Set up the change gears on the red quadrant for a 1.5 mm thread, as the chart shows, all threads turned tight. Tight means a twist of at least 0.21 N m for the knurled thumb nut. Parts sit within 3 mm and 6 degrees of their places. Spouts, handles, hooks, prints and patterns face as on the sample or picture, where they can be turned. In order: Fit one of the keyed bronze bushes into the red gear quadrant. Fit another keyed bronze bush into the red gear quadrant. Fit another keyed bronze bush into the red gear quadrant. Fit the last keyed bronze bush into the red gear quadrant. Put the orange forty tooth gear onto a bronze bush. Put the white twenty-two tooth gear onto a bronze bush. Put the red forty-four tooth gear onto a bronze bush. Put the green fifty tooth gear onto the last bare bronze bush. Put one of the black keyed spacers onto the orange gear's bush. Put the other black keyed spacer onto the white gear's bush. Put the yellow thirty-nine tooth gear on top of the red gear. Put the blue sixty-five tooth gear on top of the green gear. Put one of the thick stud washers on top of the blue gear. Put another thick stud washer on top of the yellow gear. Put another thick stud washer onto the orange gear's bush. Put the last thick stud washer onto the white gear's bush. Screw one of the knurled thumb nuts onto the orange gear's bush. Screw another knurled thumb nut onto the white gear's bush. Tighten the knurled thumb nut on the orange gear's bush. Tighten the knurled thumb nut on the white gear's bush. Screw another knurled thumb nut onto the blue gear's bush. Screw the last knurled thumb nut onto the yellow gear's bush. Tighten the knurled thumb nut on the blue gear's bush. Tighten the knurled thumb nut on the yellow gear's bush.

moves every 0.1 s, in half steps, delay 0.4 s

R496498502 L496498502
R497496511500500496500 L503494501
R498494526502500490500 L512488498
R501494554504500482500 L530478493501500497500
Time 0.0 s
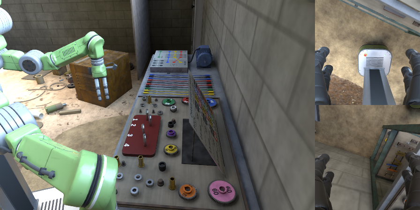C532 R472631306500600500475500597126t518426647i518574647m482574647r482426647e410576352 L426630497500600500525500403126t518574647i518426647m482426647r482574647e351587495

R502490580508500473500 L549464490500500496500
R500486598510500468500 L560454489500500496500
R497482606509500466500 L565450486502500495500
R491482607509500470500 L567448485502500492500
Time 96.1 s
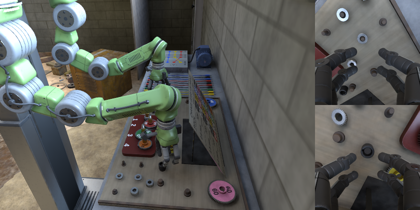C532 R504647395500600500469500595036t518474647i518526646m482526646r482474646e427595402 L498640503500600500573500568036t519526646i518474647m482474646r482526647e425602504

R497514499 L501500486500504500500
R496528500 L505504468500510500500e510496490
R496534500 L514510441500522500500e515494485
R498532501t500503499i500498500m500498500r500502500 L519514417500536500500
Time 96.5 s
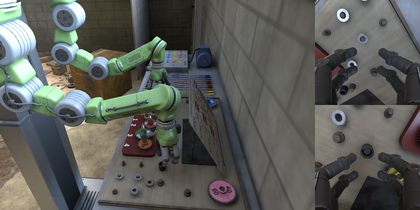C532 R504648395500600500469500595036t518474647i518526646m482526646r482474646e428595402 L498641504500600500573500568036t519526646i518474647m482474646r482526647e425602504

R500520500t500506499i500496500m500496500r500505500 L523516406500546500500
R499506498t500505500m500496500 L524516404499552498500
Rt500504500i500496500m500496500r500504500 L524514404499554498500
Rt500504500i500496500m500496500r500504500 L523514402497554499500
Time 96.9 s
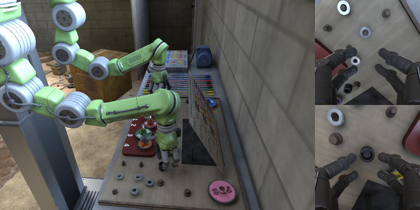C532 R504652395500600500469500595036t518474647i518526646m482526646r482474646e427598402 L500642497500600500579500562036t519526646i518474647m482474646r482526647e427601502

Rt500505500i500496500m500496500r500504500 L522514405497550499500
R498498501t500499500i500501500m500496500r500504500 L521514412499542498500
Rm500496500r500504500 L516510433499528498500
Rm500496500r500504500 L511506456497516499500
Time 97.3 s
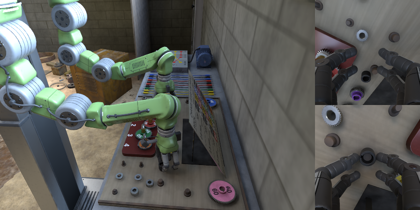C532 R504655395500600500469500595027t518479646i518523646m482522646r482479646e427599402 L506646476500600501596500529036t519526646i518474647m482474646r482526647e433601495

Rm500496500r500504500 L503502480
Rm500496500r500504500
Rm500496500r500504500
Rm500496500r500505500 L498498501
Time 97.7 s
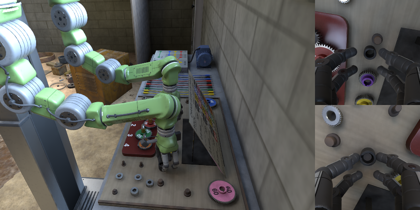C532 R504655395500600500469500595027t518479647i518523647m482518646r482483646e427599402 L511649458500600501600500499036t519526646i518474647m482474646r482526647e441599487

Rm500496500r500505500
Rm500496500r500505500
Rm500496500r500505500
Rm500496500r500504500
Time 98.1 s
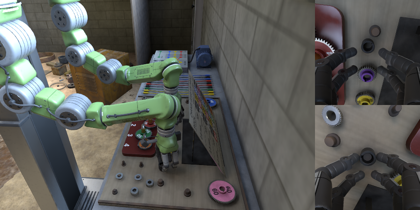C532 R504655395500600500469500595028t518479646i518523646m482513646r482487646e427599402 L511649455500600500600500497036t519526646i518474647m482474646r482526647e442599486

Rm500495500
R498496501t500506498i500491498m500492496r500508496
R498488501t500517493i500475490m500477487r500524486
R498478501t500500501i500499500m500498499r500503499
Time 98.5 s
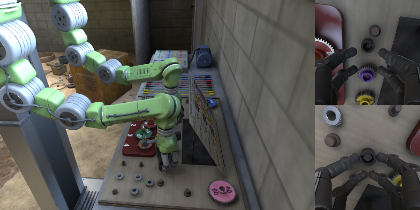C532 R504655395500600500469500595028t518479646i518523646m482509646r482493647e427599402 L511649455500600500600500497036t519526646i518474647m482474646r482526647e442599486

R496474502t500510497i500485495m500483492r500517492
R498474501t500521491i500471487m500470482r500530481
R498482501t500529485i500462479m500461472r500538471
R498492501
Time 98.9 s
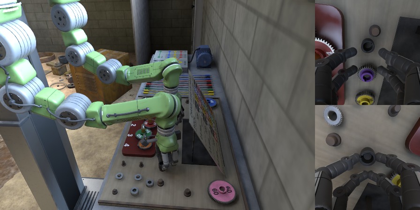C532 R504654395500600500469500595022t518481646i518520646m482506646r482495646e427598402 L511649455500600500600500497036t519526646i518474647m482474646r482526647e442599486

Ri500462479r500539471
hold
R498496501500502500500 L498502501
R496484502500512500500 L496514502
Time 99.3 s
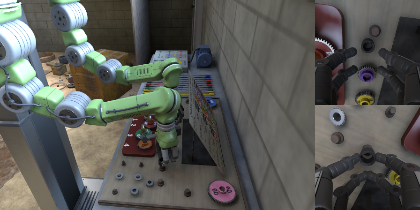C532 R504650395500600500469500595021t518482646i518519646m482505646r482495646e427597402 L511649455500600500600500497036t519526646i518474647m482474646r482526647e442599486

R494472506500528500500 L497528504
R482464517500552500500 L499534503
R472460528500576500500 L498532501t500498500i500503500m500502500r500497500
R466464534500588500500 L496518502t500496500i500505500m500504500r500495500
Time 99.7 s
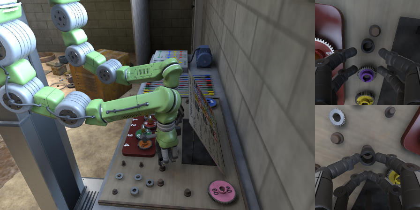C532 R504649395500600500471500596021t518482645i518519646m482505646r482496646e427597402 L511650455500600500600500497036t519526646i518474647m482474646r482526647e442599486

R464470535500592500500 L496506502r500495500
R464476535501592502500 Lt500496500i500505500m500504500r500495500
R466480534501592502500e481500508 Lt500496500i500505500m500504500r500495500
R467482536501592502500 Li500505500m500504500r500495500
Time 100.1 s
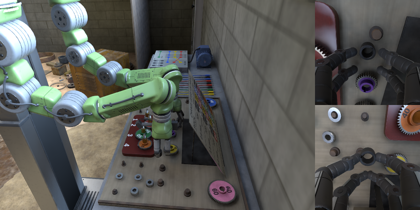C532 R500642399501600500514500599021t518482645i518519646m482505646r482496646e425596403 L511657455499600500600501497034t519525646i518475647m482475646r482525647e441602487

R463482538501592502500 Lt500501500i500500499m500504500r500495500
R460484539501590502500 Li500500499m500504500r500495500
R458484540500588500500 Lm500504500r500495500
R462494536500570500500 L498498501m500504500r500495500
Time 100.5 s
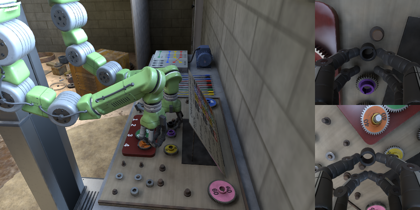C532 R493637406500600500574500568021t518482645i518519646m482505646r482496646e420598406 L511657455500600500600500497025t519521646i518480647m482479646r482519647e441602487

R472504528501548502500 Li500499500m500504500r500495500
R484518517501526502500 Lm500504500r500494500
R494530506 Lm500504500r500494499
R498534501 Lm500504500r500494499
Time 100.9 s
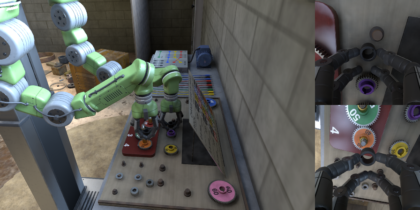C532 R485634414501600500600499509021t518482645i518519646m482505646r482496646e414599408 L511657455500600500600500497027t519522646i518479646m482484646r482514647e441602487

R498536501 Lm500504500r500496500
R498532501 Lm500504500
R498526501 Lm500505500
R497514499 Lm500505500
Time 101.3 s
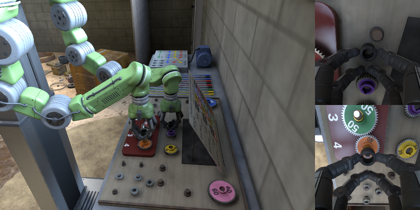C532 R482639417500600500600500492021t518482645i518519646m482505646r482496646e411602408 L511657455500600500600500497028t519522646i518478646m482488646r482507647e441602487

Re485464497 L498496501t500495499i500508498m500508496r500491496
Re485458497 L498484501t500483494i500524491m500523487r500475486
L498472501t500500501i500500501m500503499r500499499
Re486460499 L498466501t500491497i500513496m500516493r500484492
